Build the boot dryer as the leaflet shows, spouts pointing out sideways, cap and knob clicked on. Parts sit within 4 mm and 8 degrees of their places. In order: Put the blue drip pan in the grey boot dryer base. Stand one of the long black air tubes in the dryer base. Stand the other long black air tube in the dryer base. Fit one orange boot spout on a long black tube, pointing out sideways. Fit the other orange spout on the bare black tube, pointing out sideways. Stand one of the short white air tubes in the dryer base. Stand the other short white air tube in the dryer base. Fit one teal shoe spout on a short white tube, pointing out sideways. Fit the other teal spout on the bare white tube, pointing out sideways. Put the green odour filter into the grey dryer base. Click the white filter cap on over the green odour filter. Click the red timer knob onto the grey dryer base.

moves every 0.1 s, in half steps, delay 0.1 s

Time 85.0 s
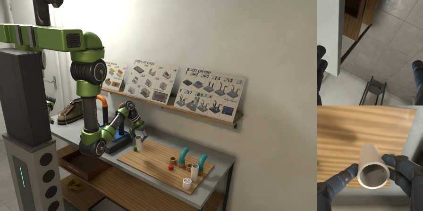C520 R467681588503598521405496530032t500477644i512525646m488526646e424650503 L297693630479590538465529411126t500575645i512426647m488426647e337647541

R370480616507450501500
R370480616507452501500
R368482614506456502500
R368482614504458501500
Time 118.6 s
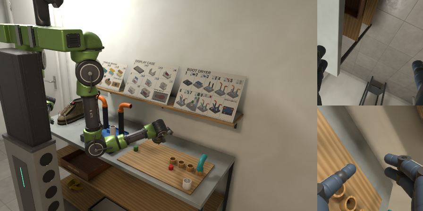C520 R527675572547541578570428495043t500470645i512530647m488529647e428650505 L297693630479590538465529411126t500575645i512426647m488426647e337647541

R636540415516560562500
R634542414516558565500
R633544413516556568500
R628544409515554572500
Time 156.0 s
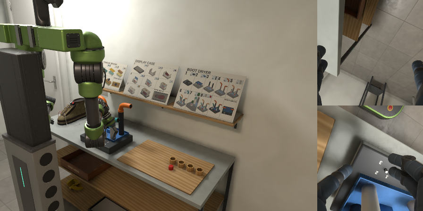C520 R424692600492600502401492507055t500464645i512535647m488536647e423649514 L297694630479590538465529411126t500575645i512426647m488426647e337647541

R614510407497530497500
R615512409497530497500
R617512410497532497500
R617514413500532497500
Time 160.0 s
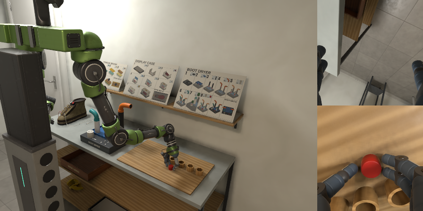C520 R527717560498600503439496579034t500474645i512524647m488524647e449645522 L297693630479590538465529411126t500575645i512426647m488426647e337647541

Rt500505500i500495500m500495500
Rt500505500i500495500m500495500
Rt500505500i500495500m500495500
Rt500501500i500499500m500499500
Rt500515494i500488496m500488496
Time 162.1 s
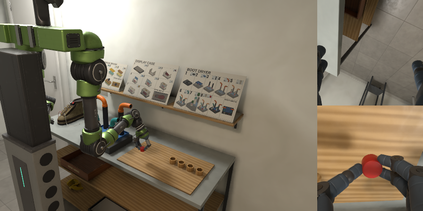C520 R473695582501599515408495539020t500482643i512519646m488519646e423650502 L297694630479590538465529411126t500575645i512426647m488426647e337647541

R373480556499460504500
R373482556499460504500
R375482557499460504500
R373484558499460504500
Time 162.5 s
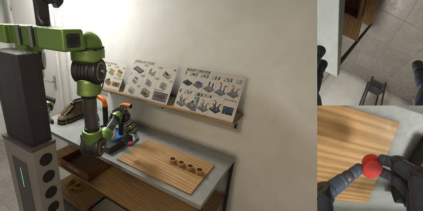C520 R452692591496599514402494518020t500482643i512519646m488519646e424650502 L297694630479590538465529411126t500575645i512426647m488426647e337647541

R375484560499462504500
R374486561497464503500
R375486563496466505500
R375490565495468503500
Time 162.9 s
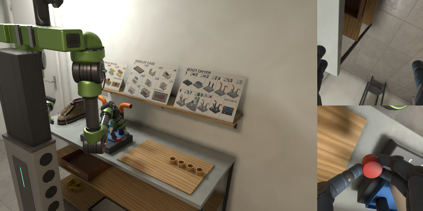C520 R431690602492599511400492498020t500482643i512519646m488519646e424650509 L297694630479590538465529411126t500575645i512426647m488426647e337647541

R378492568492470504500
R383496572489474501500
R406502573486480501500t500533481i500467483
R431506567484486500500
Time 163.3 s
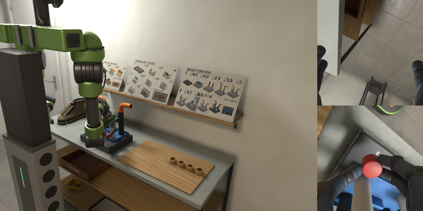C520 R413690613491600503402491484020t500482643i512519646m488519646e420648524 L297694630479590538465529411126t500575645i512426647m488426647e337647541

R462506546
hold
R496500505
R500498497500500500500
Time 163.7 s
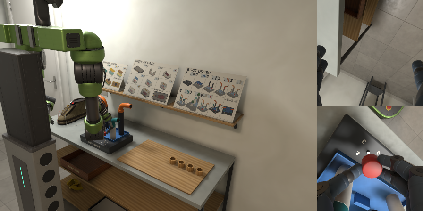C520 R410691618491600499402491482020t500482643i512519646m488519646e417645532 L297694630479590538465529411126t500575645i512426647m488426647e337647541

hold
hold
R501520498500500503500
R504540498
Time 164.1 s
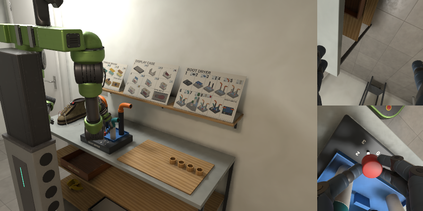C520 R410692618490600498402490482020t500482643i512519646m488519646e417645532 L297694630479590538465529411126t500575645i512426647m488426647e337647541

R505552497
R504548495499500502500t500533482m500467483
R503538497
R500530497
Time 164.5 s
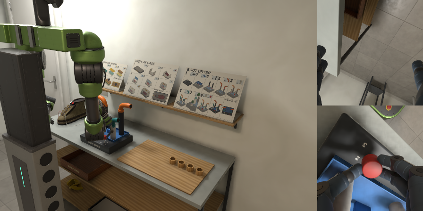C520 R410700618490599498402489482020t500482644i512519646m488519646e418645532 L297694630479590538465529411126t500575645i512426647m488426647e337647541

R498526499
R498522499
R500522497
R501520498
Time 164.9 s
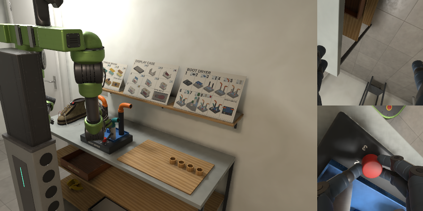C520 R410704618490599498402489482020t500482644i512519646m488519646e418645532 L297694630479590538465529411126t500575645i512426647m488426647e337647541

R503520497
R501516498
R501514498
R500518497
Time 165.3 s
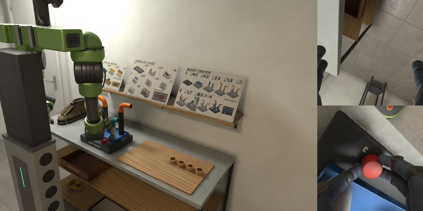C520 R410706618490599498402489482020t500482643i512519646m488519646e418645532 L297694630479590538465530411126t500575645i512426647m488426647e337647541

R500522497
R500524497t500535479i500469485m500469485
R501524496
R501524496
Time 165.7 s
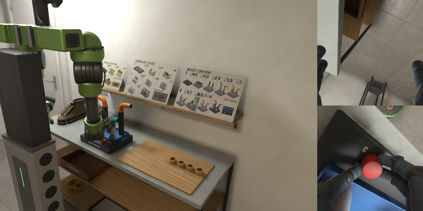C520 R410706618489599499402489482020t500483643i512520646m488520646e418645532 L297693629479590538465530411126t500575645i512426647m488426647e337647541

hold
hold
R500510497
R500500497
R500494497
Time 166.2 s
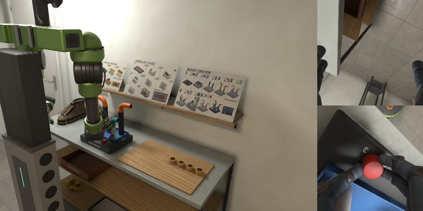C520 R410706618489599498402489482020t500483643i512520646m488520646e418645532 L297694630479590538465530411126t500575645i512426647m488426647e337647541

R500490497
R500490497
R500490497
hold
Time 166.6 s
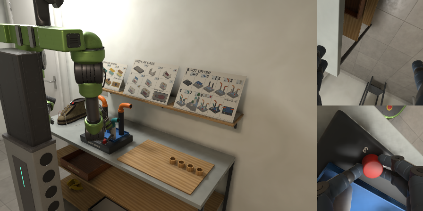C520 R410706618489599497402489482020t500483643i512520646m488520646e418646532 L297694630479590538465529411126t500575645i512426647m488426647e337647541

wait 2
R500494497t500519492i500483494m500483494
R501496498t500500499i500499500m500499500
Rt500499500i500501500m500501500
R503496497t500498500i500502500m500503500
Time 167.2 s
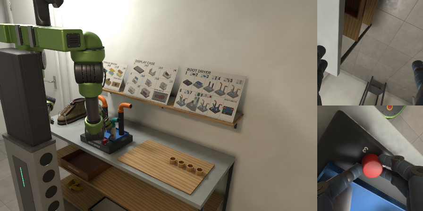C520 R410705618490599498402489482025t500480643i512522647m488522647e418645532 L297694630479590538465529411126t500575645i512426647m488426647e337647541

R506478489506502502500t500497500i500503500m500503500
R514458480512502502500t500494500i500505499m500505499
R533442454517502504500t500494501i500505499
R552438429517502504500t500495502m500503500
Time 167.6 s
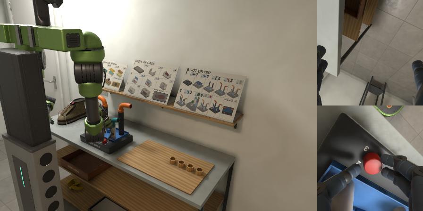C520 R412700616488599503402489483033t500476644i512526646m488526646e419647526 L297694630479590538465529411126t500575645i512426647m488426647e337647541

R571440405513502503500i500502500
R580446395t500498501
R585452391501500498500
R588458391494500498500t500499500
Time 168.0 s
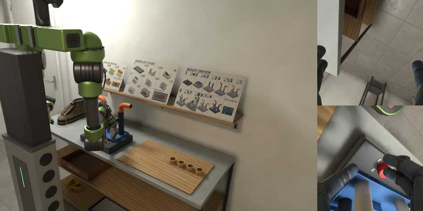C520 R424691600487599509402489483038t500473645i512528646m488527647e424650508 L297693630479590538465530411126t500575645i512426647m488426647e337647541

R590462392490498497500
R588466394485498496500
R582472407483498496500
R571478427484498497500
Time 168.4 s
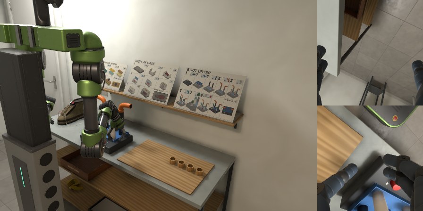C520 R439685583488599503402489482039t500472645i512528646m488527647e424649495 L297694630479590538465529411126t500575645i512426647m488426647e337647541

R547488453
R524494478494500498500
R506498492497500497500
hold
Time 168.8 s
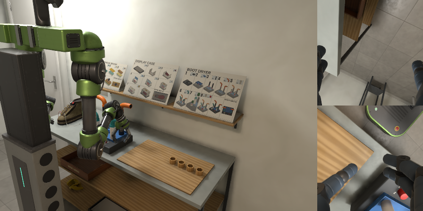C520 R445683577489599498402489483039t500472645i512528646m488527647e423649493 L297694630479590538465529411126t500575645i512426647m488426647e337647541

hold
hold
hold
hold
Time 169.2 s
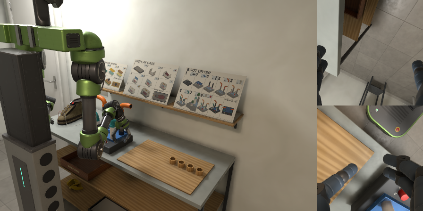C520 R445683577490599497402489482039t500472645i512528646m488527647e423649493 L297694630479590538465529411126t500575645i512426647m488426647e337647541

hold
hold
hold
hold
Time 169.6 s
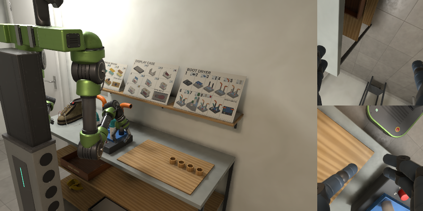C520 R445683577490599497402489482039t500472645i512528646m488527647e423649493 L297694630479590538465529411126t500575645i512426647m488426647e337647541

hold
hold
hold
hold
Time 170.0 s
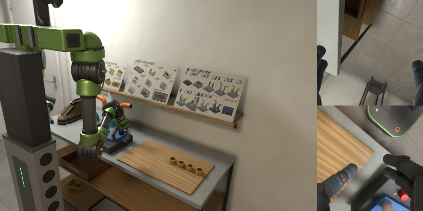C520 R445683577490599497402489482039t500472645i512528646m488527647e423649493 L297694630479590538465529411126t500575645i512426647m488426647e337647541

done
